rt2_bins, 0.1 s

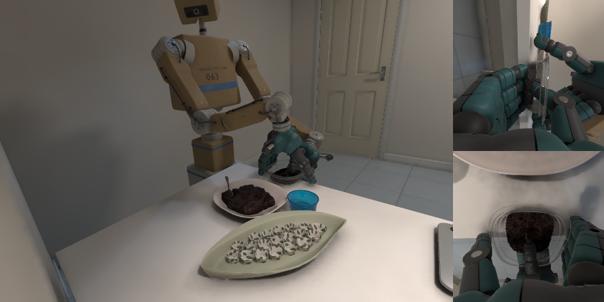R 567 -129 30, 0 21 -98, -100 4 1, 156, tips 0 -97 180, 43 94 183, 14 94 183, -14 94 183, -43 94 183. L 563 -84 5, 10 -97 -21, 3 -21 98, 0, tips 0 12 180, 43 -11 184, 14 -11 184, -14 -11 184, -43 -11 184. Camera 971 -837 403, -68 66 -33, 72 69 -8

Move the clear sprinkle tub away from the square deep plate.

0 128 128 128 128 128 128 0 128 132 128 128 125 128 128 128 128 128 125 128 128 125 128 128 128 128 128 128 128 254 128 128 128 128 128 128 128 128 128 128 128 128 128 128 128
